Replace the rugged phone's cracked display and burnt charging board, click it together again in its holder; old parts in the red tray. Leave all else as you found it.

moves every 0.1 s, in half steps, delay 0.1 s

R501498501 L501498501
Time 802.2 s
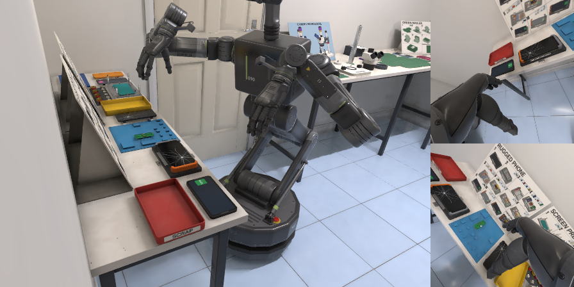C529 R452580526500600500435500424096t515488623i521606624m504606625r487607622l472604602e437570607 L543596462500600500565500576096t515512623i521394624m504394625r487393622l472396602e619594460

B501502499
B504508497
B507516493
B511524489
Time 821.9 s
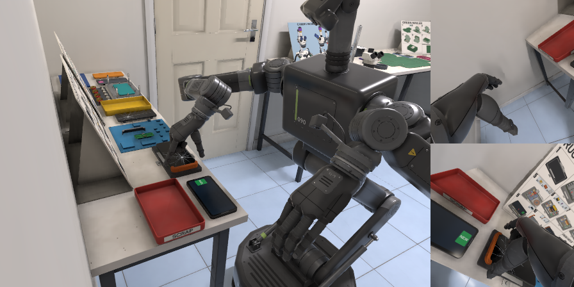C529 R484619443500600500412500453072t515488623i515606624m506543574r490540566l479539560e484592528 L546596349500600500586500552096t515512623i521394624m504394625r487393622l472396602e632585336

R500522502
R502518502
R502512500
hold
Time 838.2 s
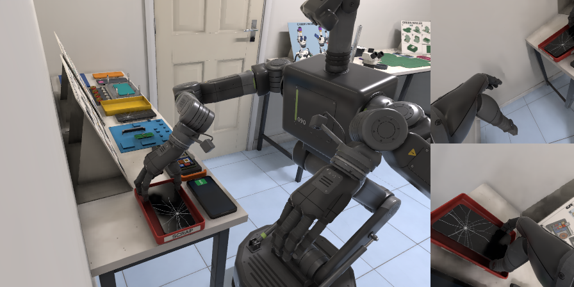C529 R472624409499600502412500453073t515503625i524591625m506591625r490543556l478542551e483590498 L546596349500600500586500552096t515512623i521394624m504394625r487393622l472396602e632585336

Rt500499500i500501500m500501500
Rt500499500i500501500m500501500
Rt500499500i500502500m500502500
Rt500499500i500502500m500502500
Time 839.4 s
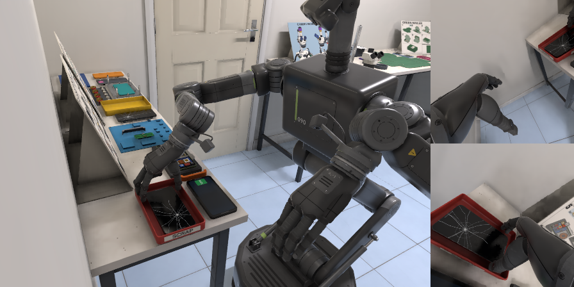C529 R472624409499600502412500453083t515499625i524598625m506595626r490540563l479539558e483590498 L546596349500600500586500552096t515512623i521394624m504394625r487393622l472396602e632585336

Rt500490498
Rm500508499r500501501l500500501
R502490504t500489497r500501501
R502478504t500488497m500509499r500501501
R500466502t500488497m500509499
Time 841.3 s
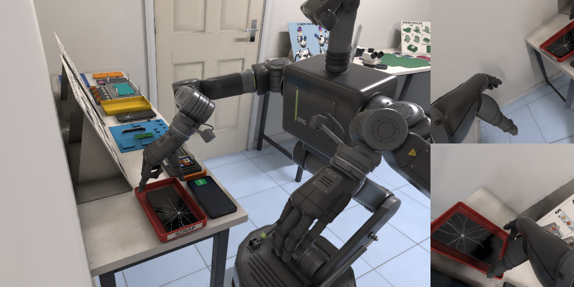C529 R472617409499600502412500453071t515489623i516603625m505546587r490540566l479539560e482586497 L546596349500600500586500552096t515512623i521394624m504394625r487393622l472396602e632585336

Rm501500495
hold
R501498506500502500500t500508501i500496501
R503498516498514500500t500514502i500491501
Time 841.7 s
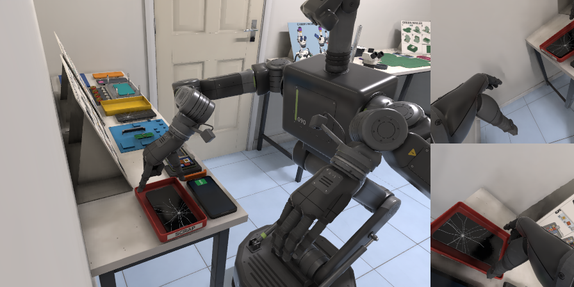C529 R472617409499600502412500453071t515488623i515603625m507543574r490540566l479539560e482586497 L546596349500600500586500552096t515512623i521394624m504394625r487393622l472396602e632585336

R502498528496528500500t500514499i500489500
R503496534494536499500t500511494e497494508
R505498537496538500500t500511487i500497497e495480510
R505498539496538500500t500511484i499494489e495472508
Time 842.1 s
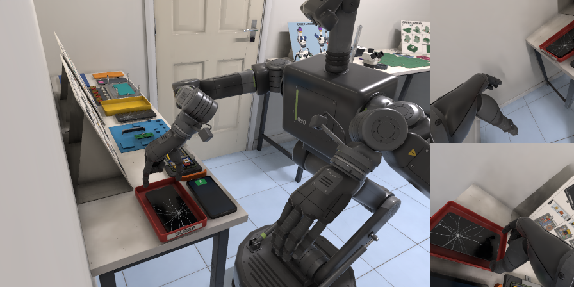C529 R472617413499600500407499464049t515503624i515590627m507544574r490540566l479539560e482587499 L546596349500600500586500552096t515512623i521394624m504394625r487393622l472396602e632585336

R505498539496540500500t501510488i500489482e495472508
R505498539496540500500t501512494i501490485e495474506
R505498539496540500500t501510499i501490493e495474506
R505498539496540500500t501511500i501490499e495474506
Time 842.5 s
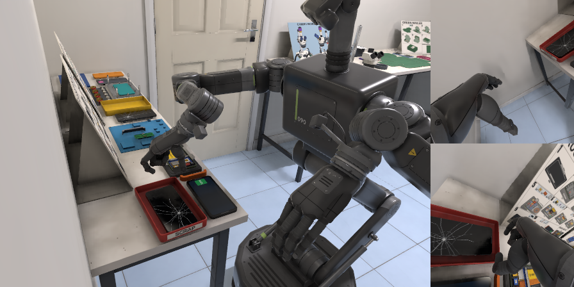C529 R473617420499600497400499493027t516519607i516578609m507544574r490540566l479539560e481581501 L546596349500600500586500552096t515512623i521394624m504394625r487393622l472396602e632585336

R505498537496540500500t501507500i502488500e498474504
R505498537496540500500i501495500e498474504
R505496537496538500500t500502500i500495500e497474506
R505498539496538500500t499497499i500498499e497476508
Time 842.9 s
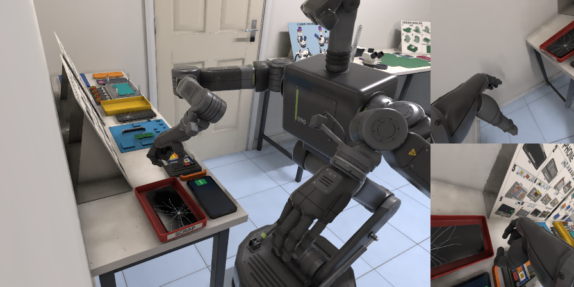C529 R474617427498600494402499521010t518530607i518565608m507544574r490540566l479539560e481576502 L546596349500600500586500552096t515512623i521394624m504394625r487393622l472396602e632584336

R503496538494540499500t500501497i502491496m500500498r500500499l500500499e497478508
R503498538494540499500t501500500i500498500m499500500r500500501l501500500e499478508
R505498539496538500500t501503501r500500501e499472506
R505498539496540500500t500505499i500496499m499500500r500500499l500500499e499466508
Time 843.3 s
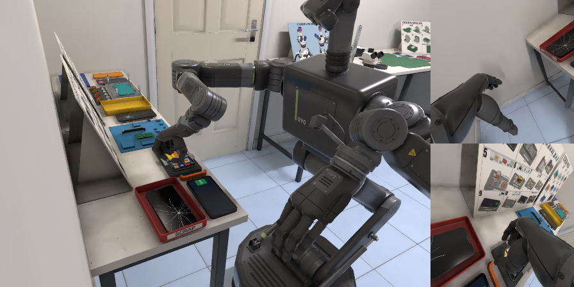C529 R474617434496599491411500546006t518530605i519559606m506543573r490540566l479539559e480572503 L546596349500600500586500552096t515512623i521394624m504394625r487393622l472396602e632585336

R505498539496540500500t499500500i500501500m501500500r500500499l499500500e499466508
R505498535496538500500t500500501m500500501r499500500l500500501e501468508
R505498535496538498500t500499501r500500501l500500501e501474510
R505500533496538498500e501478506
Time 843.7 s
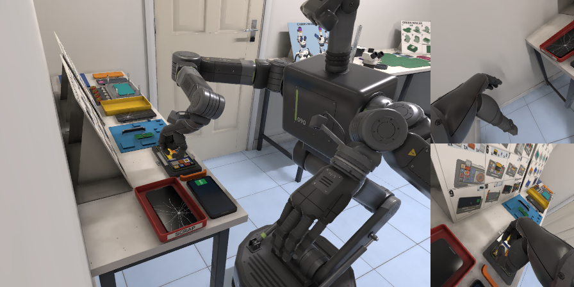C529 R475617441493599489425502566004t517532606i518560607m506543573r490540565l478539559e480565505 L546596349500600500586500552096t515512623i521394624m504394625r487393622l472396602e632585336

R503502530494540499500e501484506
R504504526494540499500e502486504
R504504524496536500500e502486504
R504510526498528500500e501486506
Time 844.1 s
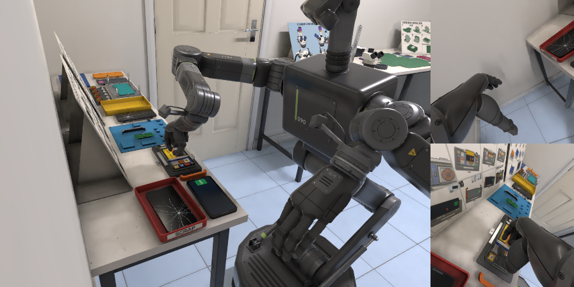C529 R475618446491599488445505583006t518532606i518562607m506543575r490540566l478539560e480561507 L546596349500600500586500552096t515512623i521394624m504394625r487393622l472396602e632584336

R504514524498518500500e501490510
R502520520e499498514
R503522514e499498506
R501516508e502490498
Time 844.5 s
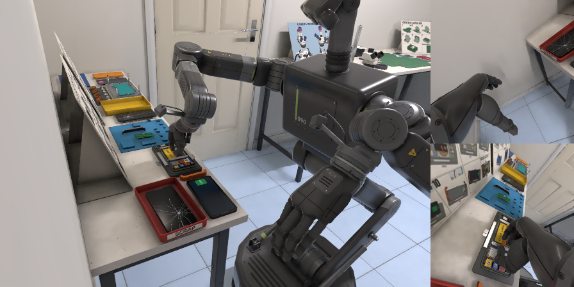C529 R476621451489599488460507591006t518532606i518562607m506543575r490540566l478539560e481560508 L546596349500600500586500552096t515512623i521394624m504394625r487393622l472396602e632585336

R500506504e502488498
hold
R502500502
hold
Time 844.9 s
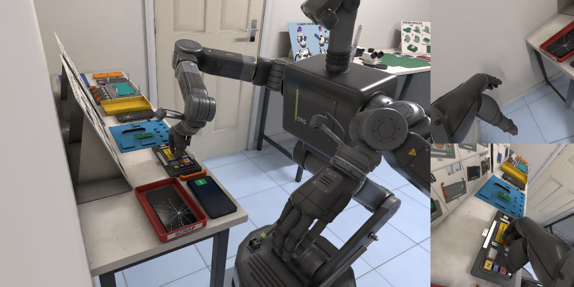C529 R476623452489599488460507591006t518532606i518562607m506543575r490540566l478539560e481558509 L546596349500600500586500552096t515512623i521394624m504394625r487393622l472396602e632585336

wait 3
R500498502
hold
hold
R502506502
R502514502e500496496
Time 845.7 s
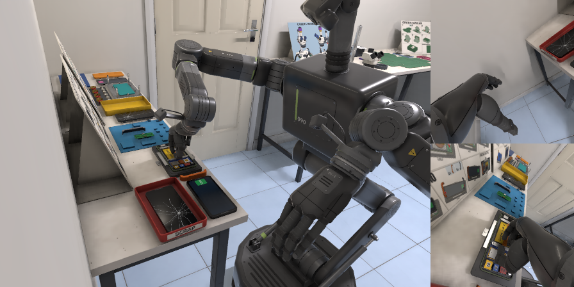C529 R476623452489599488460507591006t518532606i518562607m506543575r490540566l478539560e481558509 L546596349500600500586500552096t515512623i521394624m504394625r487393622l472396602e632585336

R502518502e503488490
R500512502e503486492
R500506502
hold
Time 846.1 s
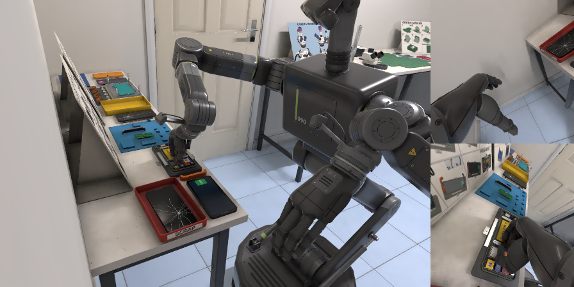C529 R476627452489599488460507591005t518532606i518562607m506543575r490540566l478539560e481557507 L546596349500600500586500552096t515512623i521394624m504394625r487393622l472396602e632584336

Ri500500501
Rt500503500i500498501
Rt500505500i500496501
Ri500496500
Rt500501500i500495500
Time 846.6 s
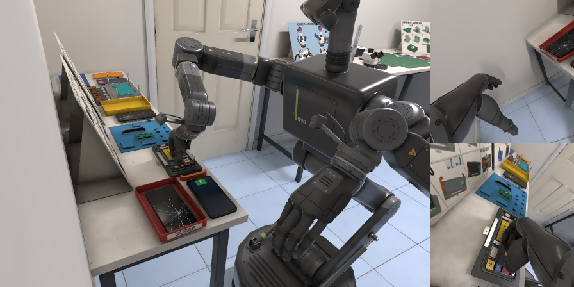C529 R476627452489599488460507591002t518535606i518560608m506543575r490540566l478539560e481556507 L546596349500600500586500552096t515512623i521394624m504394625r487393622l472396602e632585336

Rt500497499i500495500
Rt500497500
Ri501495500
Rt500501500i500499500m500500499r500500499l501500499
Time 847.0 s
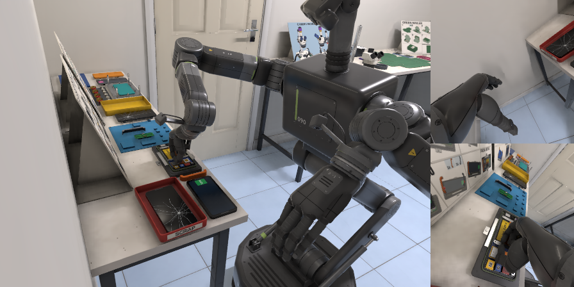C529 R476627452489599488460507591000t517534606i519555608m506543574r490540566l478539560e481557507 L546596349500600500586500552096t515512623i521394624m504394625r487393622l472396602e632585336

Rt500503499m500500498r500500498l501500498
Ri500500499m500500497r500500497l500500498
Rl500500498
Ri500499500m500500498
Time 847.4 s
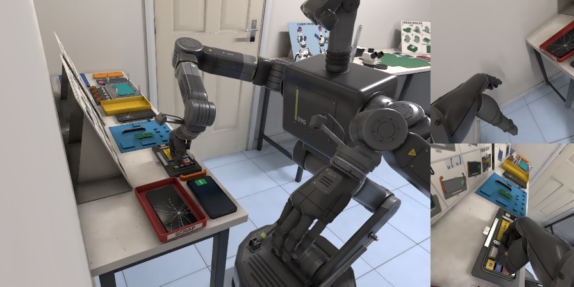C529 R476627452489599488460507591000t517535606i519553607m506543573r490540565l479539558e481557507 L546596349500600500586500552096t515512623i521394624m504394625r487393622l472396602e632585336

hold
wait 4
R502498502
Re502488496
R502496502e505478494
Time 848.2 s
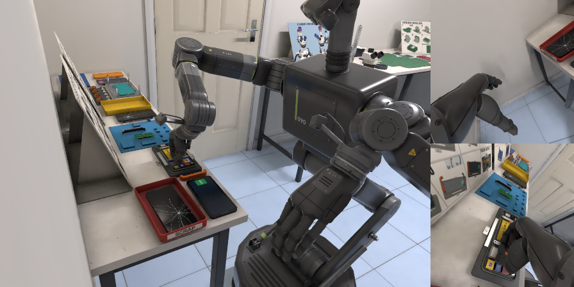C529 R476627452489599488460507591000t517535606i519553607m506543571r491540563l479539557e481557507 L546596349500600500586500552096t515512623i521394624m504394625r487393622l472396602e632585336

Re505478494
hold
R500496502e504480498
R500494502l500501499e507476493
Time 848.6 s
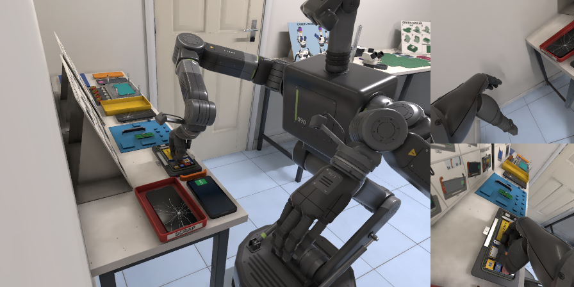C529 R476627452489599488460507591000t517535606i519553608m506543571r491540563l479539557e482553506 L546596349500600500586500552096t515512623i521394624m504394625r487393622l472396602e632585336

R500490502e506476495
R502490502
R500488502
R500488502
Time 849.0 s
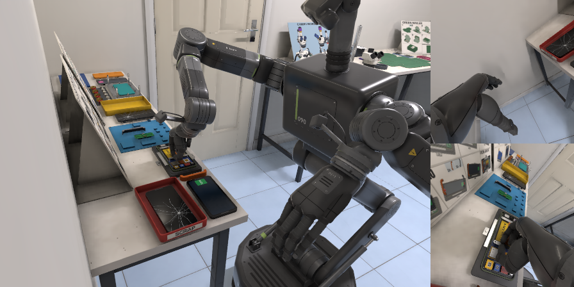C529 R476625452489599488460507591000t517535606i519553608m506543571r490540563l479540556e483549506 L546596349500600500586500552096t515512623i521394624m504394625r487393622l472396602e632584336

R500486502
hold
R502494502
hold
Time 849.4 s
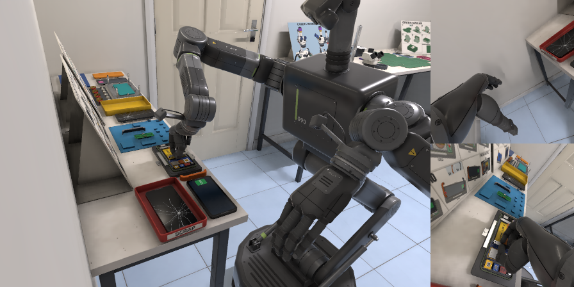C529 R476623452489599488460507591000t517535606i519553608m506543571r490540563l479540556e483548506 L546596349500600500586500552096t515512623i521394624m504394625r487393622l472396602e632584336

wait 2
R488492495
R471488487
R446490471
R427496462
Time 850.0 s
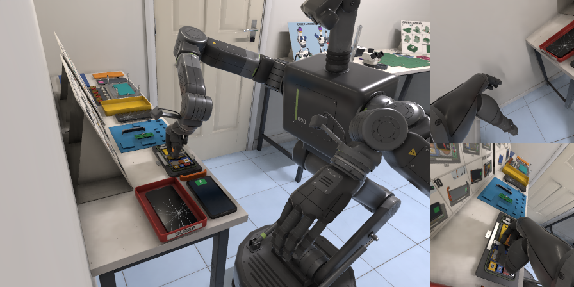C529 R472622450489599488460507591000t517535606i519553608m506543571r490540563l479540556e483548505 L546596349500600500586500552096t515512623i521394624m504394625r487393622l472396602e632584336

R416510454
R419524457500498500500
R442536471
R469540485
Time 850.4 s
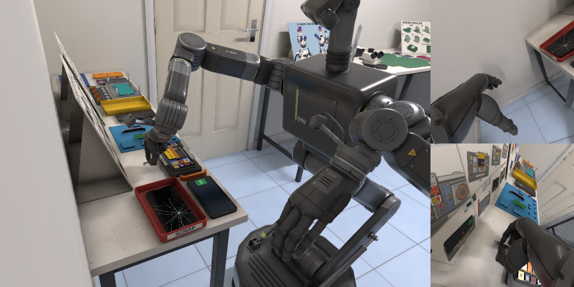C529 R457625441490599488459507591000t517535606i519553608m506543570r490540563l479540556e483552498 L546596349500600500586500552096t515512623i521394624m504394625r487393622l472396602e632584336

R490532497
R498520502
hold
R502502502t500501500
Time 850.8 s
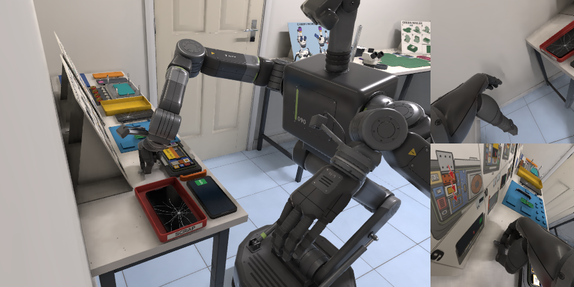C529 R454631440490599488459507591000t517535606i519553608m506543570r490540563l479540556e483556494 L546596349500600500586500552096t515512623i521394624m504394625r487393622l472396602e632584336

hold
Rt500499500i500501500
Rt500498500i500502500
Rt500497500i500503500
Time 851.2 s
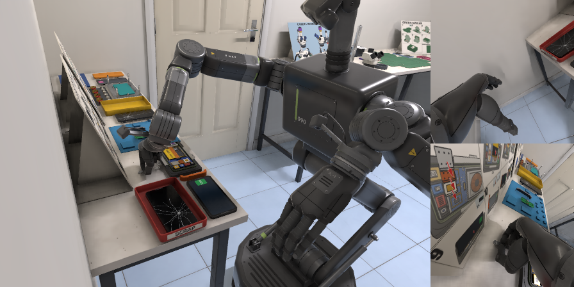C529 R454631440489599488459507591000t517535606i519553608m506543570r490540563l479540556e483556494 L546596349500600500586500552096t515512623i521394624m504394625r487393622l472396602e632584336

Rt500496500i499508500m500500501r500500501l500500501
Rt500498500m500500502r500500502l500500502
Rt500501500m500500502
Rm500500502r500500502
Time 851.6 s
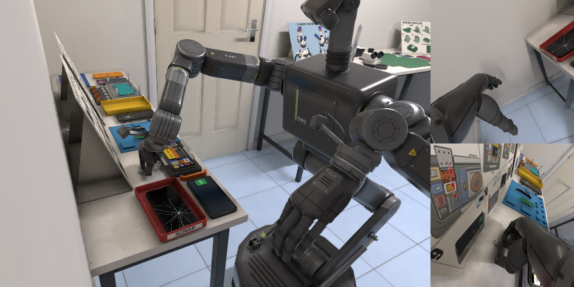C529 R454631440489599488459507591006t517531606i518561608m506543572r491540564l478540558e483556494 L546596349500600500586500552096t515512623i521394624m504394625r487393622l472396602e632584336

Rt500501500m500500502l500499501
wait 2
R500488504l501500501
R502478504
R505464510
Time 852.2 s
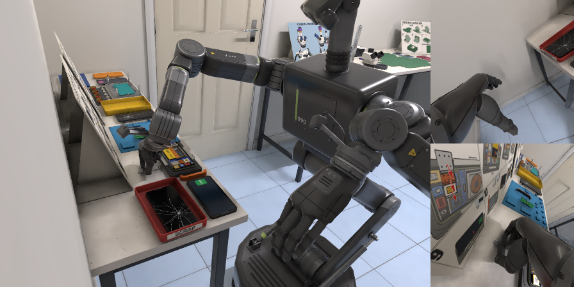C529 R454631440489599488459507591005t517532606i518562608m506543574r491540566l479539559e483556495 L546596349500600500586500552096t515512623i521394624m504394625r487393622l472396602e632584336

R510458523
R524460550e500466544
R538470576502502500500
R546484594504502502500
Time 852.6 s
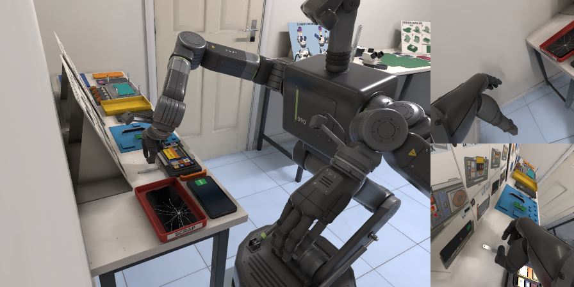C529 R457623446489599488459507591005t517532606i518562608m506543574r491540566l479539560e483551500 L546596348500600500586500552096t515512623i521394624m504394625r487393622l472396602e632584336

R549494601506500503500
R546500594506500503500
R541502582
R529504559504502500500
